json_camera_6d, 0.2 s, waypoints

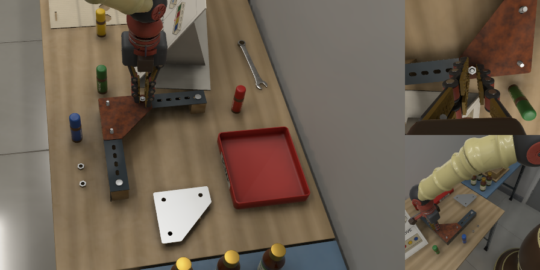R -137 -92 1318, -11 59 80, -99 4 -16, 11. Camera 1079, 11 -59 -80
{"arm": {"position": [-0.137, -0.092, 1.318], "rotation": [0.129, 0.805, -0.578, -0.986, 0.042, -0.161], "gripper": 0.011}}

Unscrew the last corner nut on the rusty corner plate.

{"arm": {"position": [-0.136, -0.093, 1.318], "rotation": [0.547, 0.709, -0.445, -0.830, 0.394, -0.394], "gripper": 0.000}}
